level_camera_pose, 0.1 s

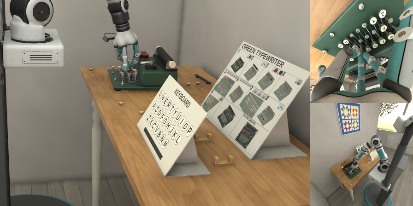R -69 495 1923, 26 96 5, 95 -26 18, 5, tips 0 -10 147, 113 -37 129, 7 9 147, -7 8 147, -112 -36 130. Base. Camera 580, 2 33 94, 100 -7 0
R483624731526596505595474518005t500500500i500500500m500500500r500500500l500500500 B500500500

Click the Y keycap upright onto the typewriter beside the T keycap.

R483626731526597505595474518004m499500500r501500500l498499499
